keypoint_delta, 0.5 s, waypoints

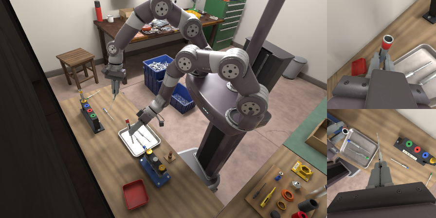R -206 588 711, -5 96 -26, -99 -1 16, 6. L -102 702 540, -66 59 -46, -1 60 80, 16. Base. Camera 1625, 6 70 71, 100 -9 0

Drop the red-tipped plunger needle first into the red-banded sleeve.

R500500500494500501506500499 L461513528444413501441420541 B500500500
